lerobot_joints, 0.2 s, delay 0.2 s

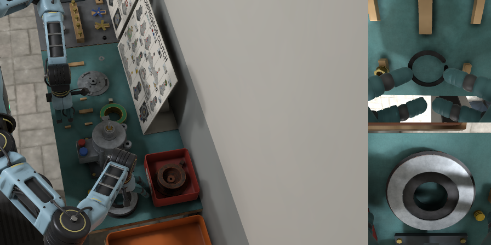R joints 90 71 -113 119 -102 69 55, 388 -286 38, 0 0 -100, -100 9 0, 112, tips 19 -82 121, 19 83 120, -19 83 121, -19 -82 121. L joints 83 34 -114 128 -113 72 3, 293 83 17, 0 0 -100, -9 -100 0, 31, tips 19 22 109, 19 -25 110, -19 -10 105, -19 11 105. Torso joints 695. Base. Camera 135 -960 1553, 30 48 -82, 93 -35 13
{"right_j1.pos": 89.6, "right_j2.pos": 70.8, "right_j3.pos": -113.4, "right_j4.pos": 119.1, "right_j5.pos": -102.2, "right_j6.pos": 69.4, "right_j7.pos": 55.5, "right_grip.pos": 100, "right_thumb_x.pos": 19.1, "right_thumb_y.pos": -82.5, "right_thumb_z.pos": 120.8, "right_index_x.pos": 18.6, "right_index_y.pos": 83.0, "right_index_z.pos": 120.4, "right_middle_x.pos": -18.6, "right_middle_y.pos": 82.8, "right_middle_z.pos": 120.6, "right_ring_x.pos": -18.6, "right_ring_y.pos": -81.5, "right_ring_z.pos": 121.0, "left_j1.pos": 82.7, "left_j2.pos": 34.4, "left_j3.pos": -114.1, "left_j4.pos": 127.9, "left_j5.pos": -112.9, "left_j6.pos": 72.3, "left_j7.pos": 3.4, "left_grip.pos": 28, "left_thumb_x.pos": 18.6, "left_thumb_y.pos": 21.8, "left_thumb_z.pos": 108.8, "left_index_x.pos": 18.6, "left_index_y.pos": -25.2, "left_index_z.pos": 110.1, "left_middle_x.pos": -18.6, "left_middle_y.pos": -10.5, "left_middle_z.pos": 104.7, "left_ring_x.pos": -18.6, "left_ring_y.pos": 10.6, "left_ring_z.pos": 105.1, "t1.pos": 695.5, "forward.pos": 0.0, "left.pos": 0.0, "turn_left.pos": 0.0}

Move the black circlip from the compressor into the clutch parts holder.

{"right_j1.pos": 89.6, "right_j2.pos": 70.8, "right_j3.pos": -113.4, "right_j4.pos": 119.1, "right_j5.pos": -102.3, "right_j6.pos": 69.4, "right_j7.pos": 55.5, "right_grip.pos": 100, "right_thumb_x.pos": 19.1, "right_thumb_y.pos": -82.6, "right_thumb_z.pos": 120.7, "right_index_x.pos": 18.6, "right_index_y.pos": 82.9, "right_index_z.pos": 120.4, "right_middle_x.pos": -18.6, "right_middle_y.pos": 83.3, "right_middle_z.pos": 120.2, "right_ring_x.pos": -18.6, "right_ring_y.pos": -81.8, "right_ring_z.pos": 120.4, "left_j1.pos": 80.3, "left_j2.pos": 33.6, "left_j3.pos": -115.8, "left_j4.pos": 125.8, "left_j5.pos": -116.2, "left_j6.pos": 70.7, "left_j7.pos": 3.6, "left_grip.pos": 14, "left_thumb_x.pos": 18.6, "left_thumb_y.pos": 16.8, "left_thumb_z.pos": 106.8, "left_index_x.pos": 18.6, "left_index_y.pos": -13.2, "left_index_z.pos": 103.1, "left_middle_x.pos": -18.6, "left_middle_y.pos": -11.2, "left_middle_z.pos": 104.6, "left_ring_x.pos": -18.6, "left_ring_y.pos": 10.5, "left_ring_z.pos": 105.2, "t1.pos": 695.5, "forward.pos": -0.1, "left.pos": 0.1, "turn_left.pos": 0.0}
